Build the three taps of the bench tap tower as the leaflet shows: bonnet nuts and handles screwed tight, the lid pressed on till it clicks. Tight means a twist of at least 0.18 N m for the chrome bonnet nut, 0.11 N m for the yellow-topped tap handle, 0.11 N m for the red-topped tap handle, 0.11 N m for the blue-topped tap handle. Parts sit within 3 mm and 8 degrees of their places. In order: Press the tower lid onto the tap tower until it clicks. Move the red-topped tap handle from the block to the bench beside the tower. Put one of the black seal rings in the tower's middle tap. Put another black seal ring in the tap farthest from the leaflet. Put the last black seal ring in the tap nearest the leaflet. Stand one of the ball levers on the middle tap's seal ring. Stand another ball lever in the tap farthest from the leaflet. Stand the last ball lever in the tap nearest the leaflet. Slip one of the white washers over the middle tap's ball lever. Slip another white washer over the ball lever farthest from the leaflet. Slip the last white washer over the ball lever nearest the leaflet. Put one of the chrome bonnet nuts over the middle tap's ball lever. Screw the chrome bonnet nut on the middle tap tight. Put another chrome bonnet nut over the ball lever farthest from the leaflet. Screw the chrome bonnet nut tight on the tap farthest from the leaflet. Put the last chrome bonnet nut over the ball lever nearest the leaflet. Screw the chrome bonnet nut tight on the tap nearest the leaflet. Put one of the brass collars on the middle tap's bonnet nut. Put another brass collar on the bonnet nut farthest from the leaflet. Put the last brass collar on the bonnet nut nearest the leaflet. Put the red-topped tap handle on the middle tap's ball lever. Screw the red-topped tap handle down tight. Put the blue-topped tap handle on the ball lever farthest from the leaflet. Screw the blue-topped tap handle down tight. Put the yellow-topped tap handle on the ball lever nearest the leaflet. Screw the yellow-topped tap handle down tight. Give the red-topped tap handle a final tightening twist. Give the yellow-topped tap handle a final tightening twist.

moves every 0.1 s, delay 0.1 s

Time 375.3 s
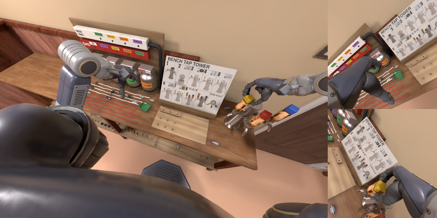C558 R600596326500600500481500598037t515520625i524572626m506572626r490540566l478539560e629563229 L461592340500600500466500406096t515512623i521394624m504394625r487393622l472396602e403598295

Rt500504500i500494500m500494500
Rt500505500i500494500m500494500
Rt500501499i500498499m500499499
Rt501515496i499494498m500494497r500500498l501500498
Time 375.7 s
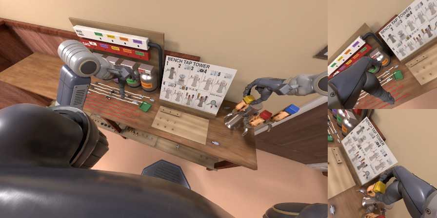C558 R599596326500600501481499598029t515522625i524566626m506566626r490540566l478539560e629563228 L461592340500600500466500406096t515512623i521394624m504394625r487393622l472396602e403598295

Rt502528491i498488496m499488494r500500497
R500499499500502500500t503536486i498483494m499483492l501501497
R500499499500512500500t503534487m499483493r500500497
R499499499500523500500t503534487i498482494r500500497l501500497e501487502
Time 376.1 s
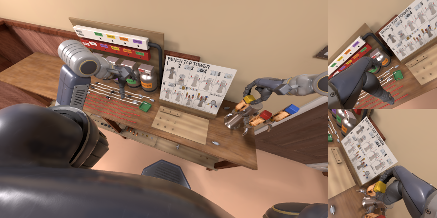C558 R600596326500600500484500599026t515525624i524566625m506566625r490540563l479539557e629562228 L461592340500600500466500406096t515512623i521394624m504394625r487393622l472396602e403598295

R499499498500531500500r500500497l500500498
R499499499500535500500r500500497l500500498
R499499499500537500500r500500497l500500498e499482521
R499499499500537500500
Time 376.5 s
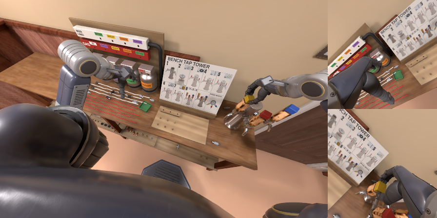C558 R599596326500600500532500595026t512525624i524565625m506567625r490540560l479540554e629555233 L461592340500600500466500406096t515512623i521394624m504394625r487393622l472396602e403598296

R499499499500532500500t509534487m499481492r500501498l500501498
R499499499500525500500
R500499499500514500500
R500499498500502500500t512534487i497485495r499501499l500501499e499496503
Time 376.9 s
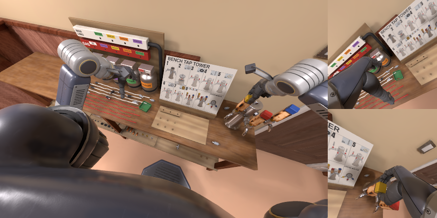C558 R599596326500600501568499573025t509525624i524564625m506567626r490541558l479541552e628552242 L461592340500600500466500406096t515512623i521394624m504394625r487393622l472396602e403597295

R500499497499484500500e503501486
R500499497499468500500
R500499498500464500500t511534487i498483494r500501499
R500499498501467500500e502511478
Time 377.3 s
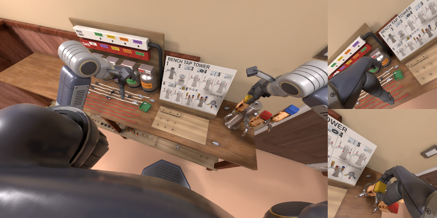C558 R600597326500600500543500590026t516525624i523566625m505565625r490542557l478541551e629556233 L461592340500600500466500406096t515512623i521394624m504394625r487393622l472396602e403598295

R499499499501473500500t504535487m501484493r500501499
R499499499501480501500
R499499499501489501500
R500499499t500535486m499486493
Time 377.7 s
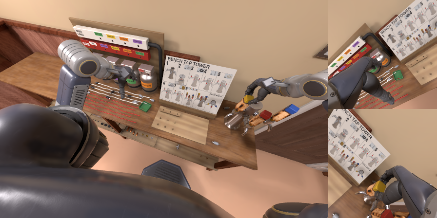C558 R599596326500600501508500600025t520524624i523566625m507564625r490543556l478541551e629559228 L461592340500600500466500406096t515512623i521394624m504394625r487393622l472396602e403598295

R500499499500500500500
hold
Rt500533488i498483494
Rt500517496i499492498m500493498
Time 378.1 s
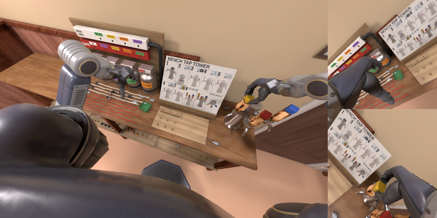C558 R600596326500600501507499600026t518525624i523566625m506564625r490543556l478541551e629559229 L461592340500600500466500406096t515512623i521394624m504394625r487393622l472396602e403598295

R499498499t501500500i501500500m501500500
Rt501498500i500502500m500501500
R499498499t500498500i500503500m500503500
R500498499t500497500i499504500m499504500
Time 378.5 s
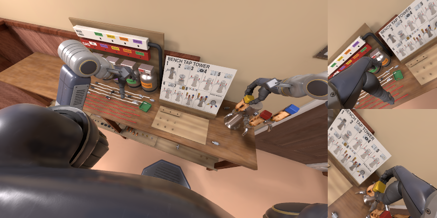C558 R599596326500600501507499600030t519522625i523568626m506566626r490543556l478541551e629558229 L461592340500600500466500406096t515512623i521394624m504394625r487393622l472396602e403598295

R500498499t499493500i500508500m500509500r500499502l500499502
Rt498493500i500509500m500510500r500499504l501497503
Rt497495500i501506500r500497505l501498505
Rt498499500r500499506
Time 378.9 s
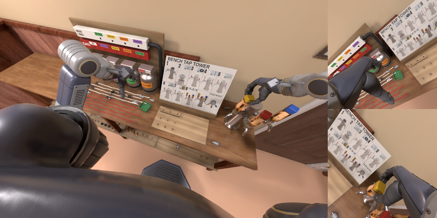C558 R600596326500600501507499600046t517515625i523577626m506576626r490541559l478539554e629558229 L461592340500600500466500406096t515512623i521394624m504394625r487393622l472396602e403598295

Rt498500500l500500502
Rt499501500r500501503l500500502
R499495498t499493500i500508500m500508500r500500502
R499489498t500489500i500512500m500511500r500500502l500500502
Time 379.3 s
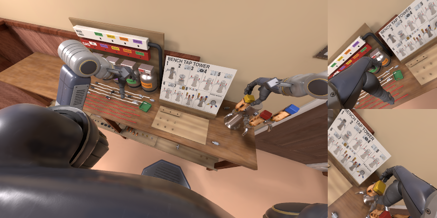C558 R599595326500600501507500600048t515515625i524578626m506578626r490541564l478539557e629558229 L461592340500600500466500406096t515512623i521394624m504394625r487393622l472396602e403598295

R501482497
R502477495500501500500l501500501e500484498
R507480485500505500500l501500501e500486488
R514487471500509500500m500501500e499493474
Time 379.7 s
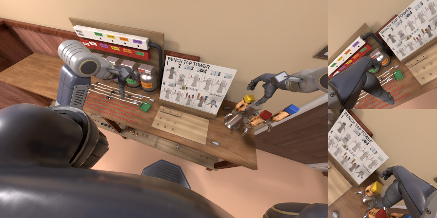C558 R600588325500600501509499600070t515504625i524589626m506589626r490541566l479539559e629553226 L461592340500600500466500406096t515512623i521394624m504394625r487393622l472396602e403598295

R521494458500514500500e497497459
R526499450500518500500
R528502447500520500500
R527505447499521501500
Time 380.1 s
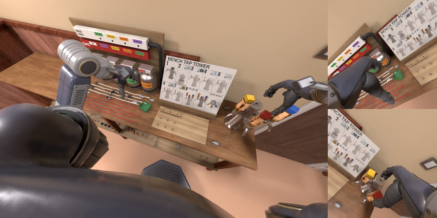C558 R610586306500600501532499595071t515504625i524590626m506589626r490541566l479539559e626554205 L461592340500600500466500406096t515512623i521394624m504394625r487393622l472396602e403598295

R525506451499519501500e482504453
R523505457499515500500e480503457
R517504466499510500500
R510502477499505500500
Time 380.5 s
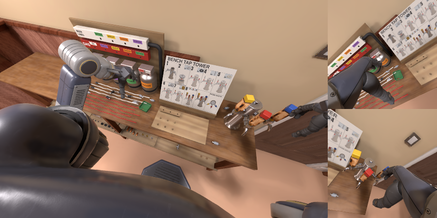C558 R621588286500600501555500583071t515504625i524590626m506589626r490541566l479539560e618557186 L461592341500600500466500406096t515512623i521394624m504394625r487393622l472396602e403598296

R505501488500502500500
R502500496500501499500
hold
hold
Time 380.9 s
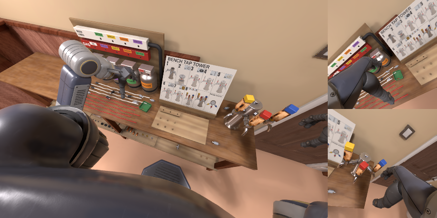C558 R623589282500600500558500581071t515504625i524590626m506589626r490541566l479539560e616557184 L462592341500600500466500406096t515512623i521394624m504394625r487393622l472396602e403598296

hold
hold
hold
hold
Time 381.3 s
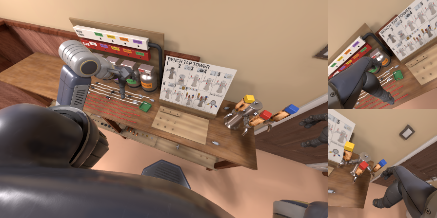C558 R623589282500600500558500581071t515504625i524590626m506589626r490541566l479539560e616557184 L461592341500600500466500406096t515512623i521394624m504394625r487393622l472396602e403598295

hold
hold
hold
hold
